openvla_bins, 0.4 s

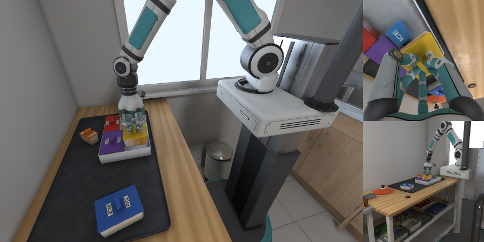R -206 25 711, 0 90 44, 28 42 -86, 26, tips 0 -30 144, 12 -4 145, 12 13 144, -11 11 144, -11 -4 146. Base. Camera 1428, 1 -84 -55

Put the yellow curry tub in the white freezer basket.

128 140 136 128 128 128 18 128 128 128 128 128 128 128 128 128 128 128 128 128 128 128 128 128 128
